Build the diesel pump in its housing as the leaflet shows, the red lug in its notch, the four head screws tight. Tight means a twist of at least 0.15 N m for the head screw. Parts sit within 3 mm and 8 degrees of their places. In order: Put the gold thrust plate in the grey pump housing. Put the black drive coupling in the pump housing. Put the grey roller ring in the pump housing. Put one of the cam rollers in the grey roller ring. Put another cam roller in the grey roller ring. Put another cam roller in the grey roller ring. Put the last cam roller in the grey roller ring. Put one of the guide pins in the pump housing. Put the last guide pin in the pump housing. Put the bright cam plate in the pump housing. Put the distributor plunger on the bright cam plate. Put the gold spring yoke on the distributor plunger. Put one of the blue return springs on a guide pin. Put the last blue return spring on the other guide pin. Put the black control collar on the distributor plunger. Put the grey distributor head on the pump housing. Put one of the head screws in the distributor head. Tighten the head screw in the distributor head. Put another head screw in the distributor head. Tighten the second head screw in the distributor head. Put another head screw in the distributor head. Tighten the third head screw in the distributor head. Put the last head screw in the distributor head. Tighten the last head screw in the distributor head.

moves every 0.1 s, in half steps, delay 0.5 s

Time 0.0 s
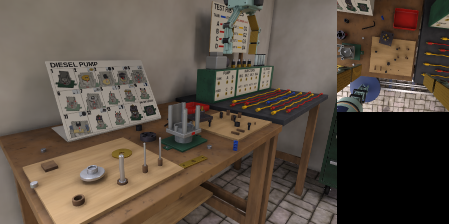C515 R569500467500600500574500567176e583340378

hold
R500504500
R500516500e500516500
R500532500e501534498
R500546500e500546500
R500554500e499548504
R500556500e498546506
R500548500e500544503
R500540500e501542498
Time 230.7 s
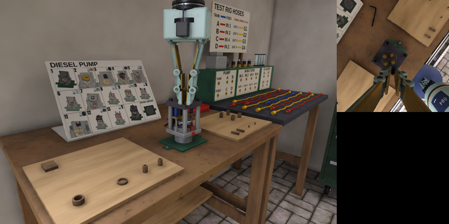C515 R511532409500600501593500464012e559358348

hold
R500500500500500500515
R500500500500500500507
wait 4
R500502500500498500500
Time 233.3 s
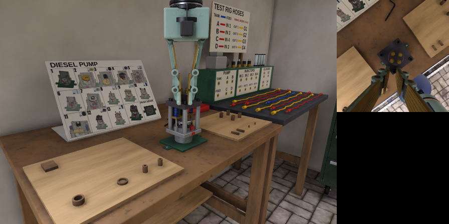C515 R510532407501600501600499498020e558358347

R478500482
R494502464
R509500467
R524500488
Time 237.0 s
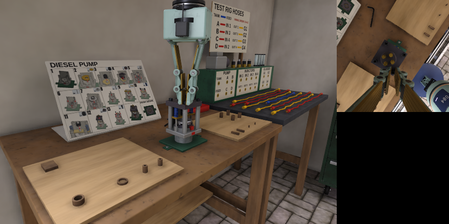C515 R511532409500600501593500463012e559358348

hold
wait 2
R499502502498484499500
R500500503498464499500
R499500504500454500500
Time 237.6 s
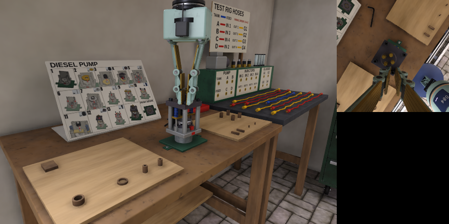C515 R511532409500600501593501463019e559358348

R502498504500454500500
R500498503500468500500
hold
hold
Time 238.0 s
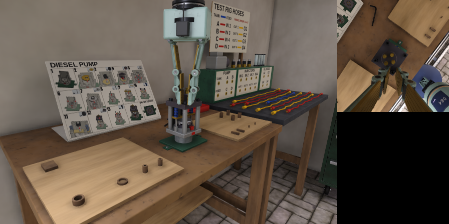C515 R511532409500600500596500470019e559358349

R500500500500500500500
hold
hold
R492502501
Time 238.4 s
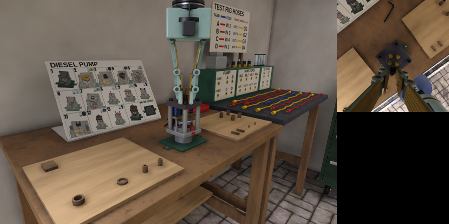C515 R511532410500600500600500498019e559358349

R486502499
R486502482
R493500465
R509500467
R524500488
R523500516
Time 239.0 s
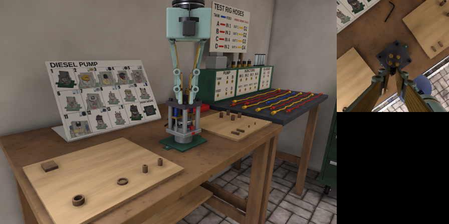C515 R510532410500600500600500498019e558358349

R508500537
R491500533
R478502514
R479500485
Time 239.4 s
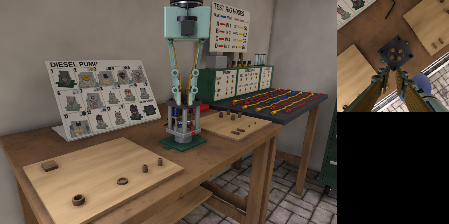C515 R510532406501600500600499498019e559357346

R491502464
R509500467
R524500488
R523500516
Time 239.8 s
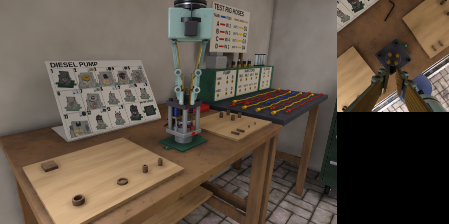C515 R511532410499600499600501498019e559358349

R510500534499498502500
R500502527500486497500
R493506507502470497500
R493506500504454498500
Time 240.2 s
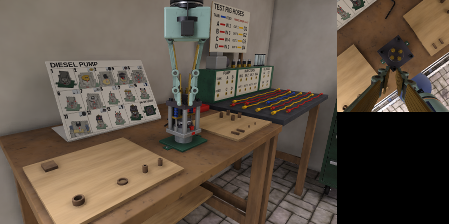C515 R510532406501600500600499498020e559357346

R498506499503448500500
R498506499501466498490
hold
R497504500500498500500
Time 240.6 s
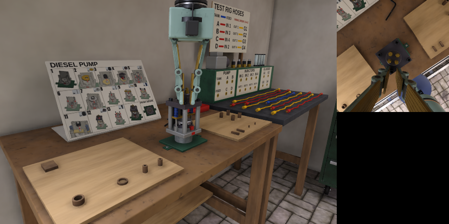C515 R512532409499600498600501503019e560358349

hold
hold
R500504500500500500496
hold
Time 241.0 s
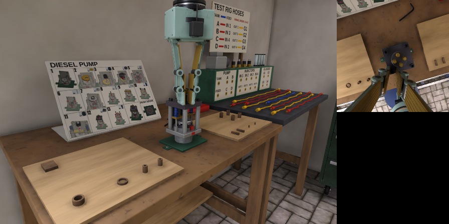C515 R511532409500600500595500533019e559358348

hold
R500504500500516500500
R500504500500534500500
R500504500500540500500
R502504501500540500500
R502504501498540499500
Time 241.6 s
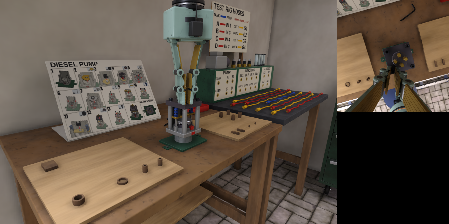C515 R511532409500600500594500534012e559358348

R500504500500542500500
R500504500500542500500
R502504501500542500500
R502504501497542500500
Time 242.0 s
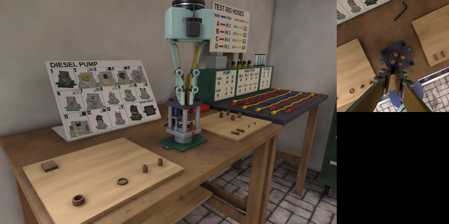C515 R511532409500600501599500516012e559358348

R502504501500540500500
R502504501501524498500
R502504501500510500500
hold
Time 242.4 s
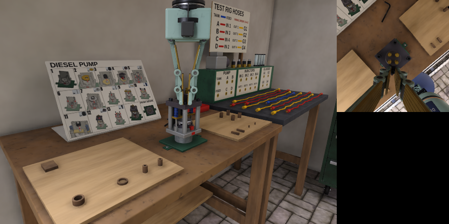C515 R511532409500600501599500487012e559358348

hold
R500500500500500500500
hold
hold
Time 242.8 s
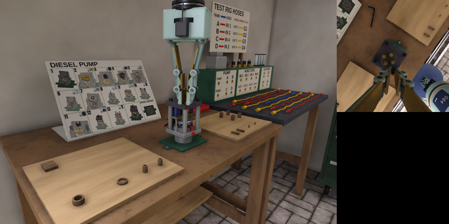C515 R511532409500600501593500463012e559358348

hold
R500500500500500500514
R500500500500500500507
hold
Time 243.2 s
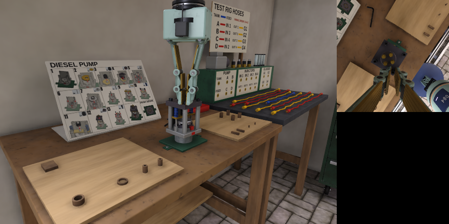C515 R511532409500600500593500462012e559358348

hold
R500502500500498500500
R500502500500474500500
R500504500500440500500
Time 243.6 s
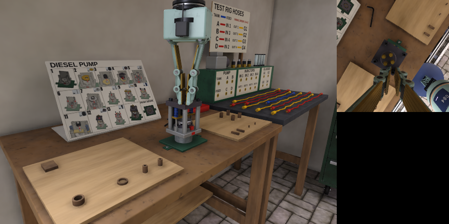C515 R511532409499600500593501462012e559358349

R499504502500422500500
R499506502500418500500
R500504503500416500500
R499504502500432500481
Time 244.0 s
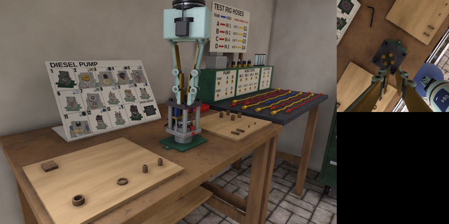C515 R511532409500600500593500463019e559358348

R499504502500464500500
hold
R500504500
hold
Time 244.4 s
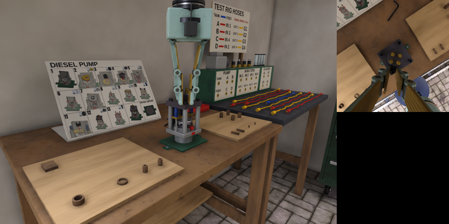C515 R511532409500600500599500512019e559358348

hold
R500504500500510500500
R500504500500524500500
R500504500500536500500
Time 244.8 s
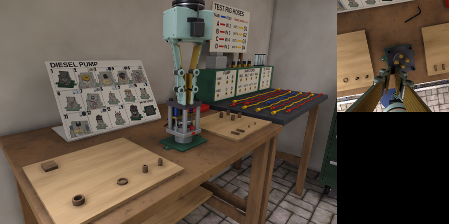C515 R511532409500600500590500543012e559358349

R500504500500542500500
R500504500498544499500
R500504500498544499500
R500504500500542500500
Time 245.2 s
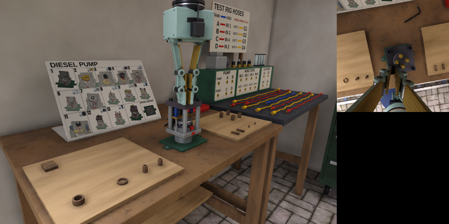C515 R511532409500600500591500541011e559358349

R500504500500544500500
R500504500498544499500
R500504500498544499500
R500504500500544500500
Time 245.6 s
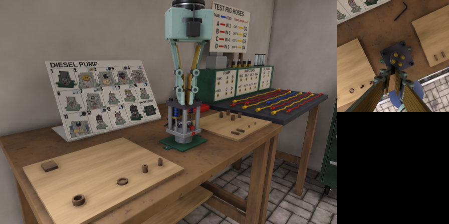C515 R511532409500600500599500516012e559358349

R502504501500544500500
R502504501498536499500
hold
R502504501500508500500
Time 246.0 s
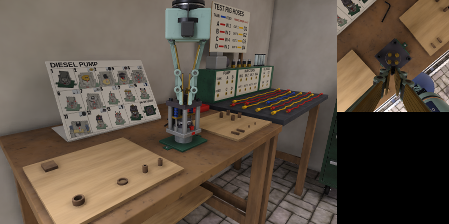C515 R511532409500600500599500487012e559358349

hold
hold
R500500500500500500500
hold
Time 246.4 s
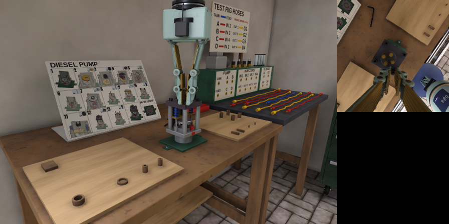C515 R511532409500600500592500461012e559358348

hold
hold
R500500500500500500514
R500500500500500500508
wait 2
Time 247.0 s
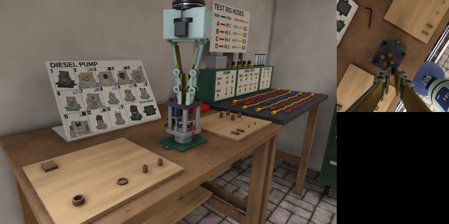C515 R511532409500600500591500459011e559358348

R500496500500502500500
R502480501500504500500
R500458503500504500500
R498432503498506499500
R491426509498518499500
R480452520498546499500
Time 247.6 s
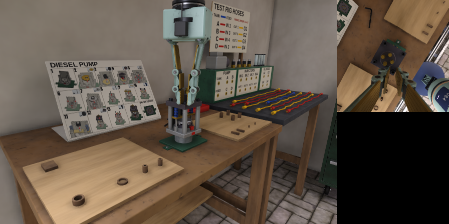C515 R511532409500600500591500459020e559358348

R468484534498570499500
R462502539498580499500
R463504538500580500500
R469524532502560501500
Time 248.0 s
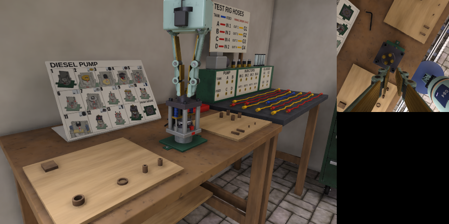C515 R511523409500600500590500456020e563356343

R477546525502536501500
R488560513502516501500
R495562504502506501500
R500548500
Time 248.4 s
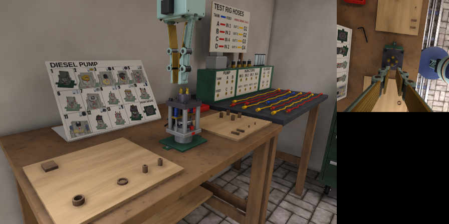C515 R505517415500600500562499421020e561356345

R500530500503498502489
R501512498
hold
R500504500500500500500
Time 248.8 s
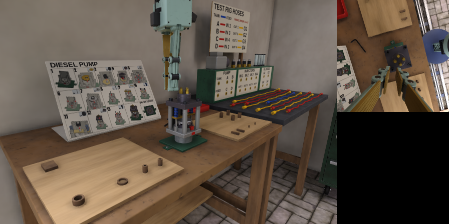C515 R500525421501600499534499406020e554361354

hold
R500504500500500500496
hold
hold
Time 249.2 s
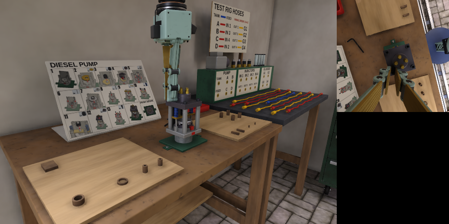C515 R500532421500600500534500406013e551363357

R500504500500516500500
R500504500500532500500
R500504500498540499500
R500504500500540500500
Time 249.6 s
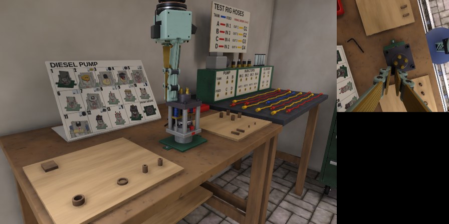C515 R500532421500600500534500406012e551363357

R500504500500540500500
R500504500500542500500
R500504500500542500500
R500504500502542501500
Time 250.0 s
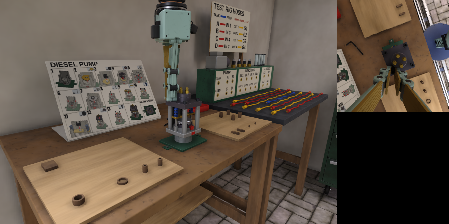C515 R500532421500600501526501404012e551363356

R500504500500542500500
R500504500500538500500
R500504500500524500500
hold
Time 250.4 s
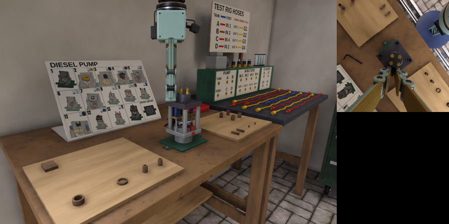C515 R500532421501600500494500400012e551363357

R500504500500504500500
hold
hold
R500500500
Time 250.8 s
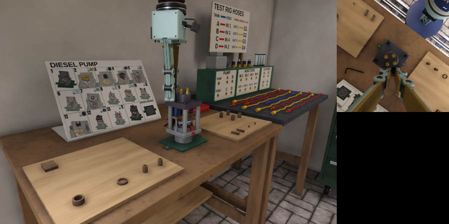C515 R500532421501600500466500406012e551363357

hold
hold
hold
R500500500500500500515
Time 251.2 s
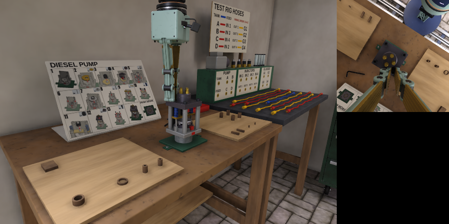C515 R500532421500600500462500408012e551363357

R500500500500500500507
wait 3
R500492500
R500478500
R497452493
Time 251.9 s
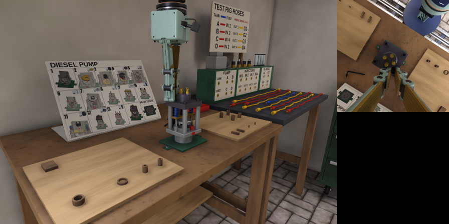C515 R500532421500600500462500408016e551363357

R496428482500500500540
R490424459500500500540
R482436436500500500540
R476458424498500499540
